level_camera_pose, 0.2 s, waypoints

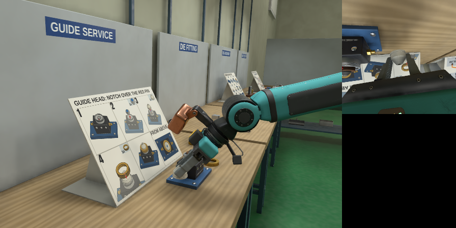R 35 293 688, -66 74 7, -10 1 -99, 38. Camera 368, 1 20 98, 100 -3 0
R509573422434574507490501401038

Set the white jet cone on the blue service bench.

R507587418433575502496500400028
